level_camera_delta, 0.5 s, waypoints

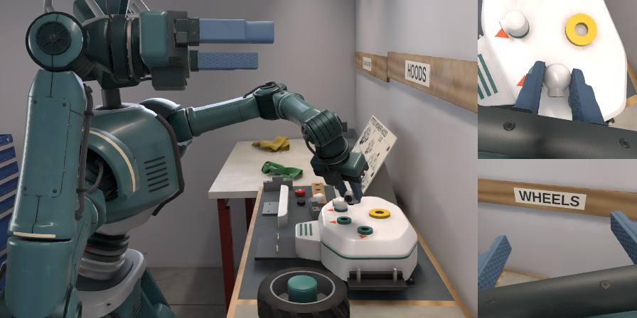R 17 6 529, 99 7 9, 11 -25 -96, 110. L 234 347 1002, 36 83 43, 75 2 -66, 28. Base. Camera 550, -2 24 97, 100 7 0

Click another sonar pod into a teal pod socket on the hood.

R500500500 L498530430500491499472 B500500500
